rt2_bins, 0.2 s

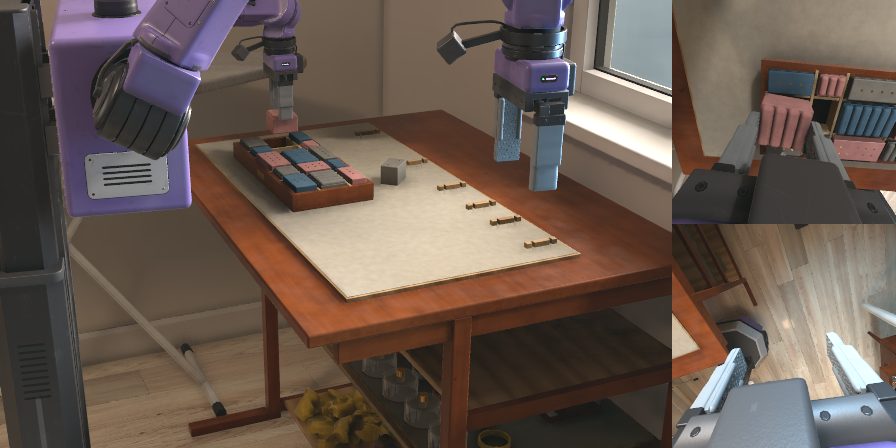R 476 -489 318, 0 0 -100, 0 -100 0, 94. L 370 537 109, 1 0 -100, 9 -100 0, 55. Base. Camera 45 -1490 679, 20 91 -37, 98 -21 -1

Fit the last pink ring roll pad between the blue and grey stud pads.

0 128 128 128 128 128 128 0 124 125 125 128 128 136 130 128 128 128
